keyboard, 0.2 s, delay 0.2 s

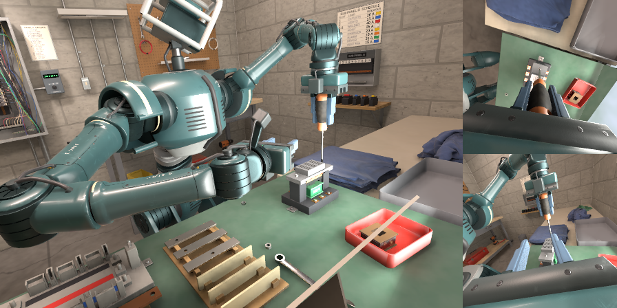R 97 180 556, 55 5 83, 83 0 -55, 44. L 237 169 707, 0 100 0, 64 0 -77, 33. Base. Camera 401, -3 33 94, 99 10 0

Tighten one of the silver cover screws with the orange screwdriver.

L> a1 e24 x33
